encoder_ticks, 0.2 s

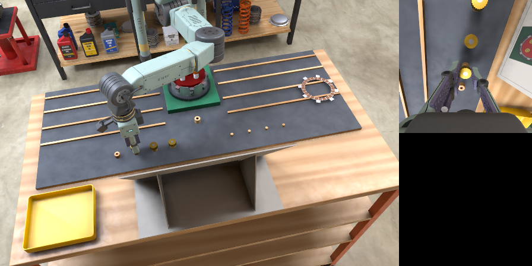R joints -18 101 82 77 81 100 19, 775 -214 59, 0 0 -100, 98 18 0, 23. Torso joints 563. Base. Camera 1438 -110 926, -60 10 -79, 20 98 -3
1843,3201,2985,2924,2965,3188,2267,23,563,0,0,2048

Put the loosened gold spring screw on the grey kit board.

1840,3192,2991,2932,2971,3178,2264,12,563,0,0,2048
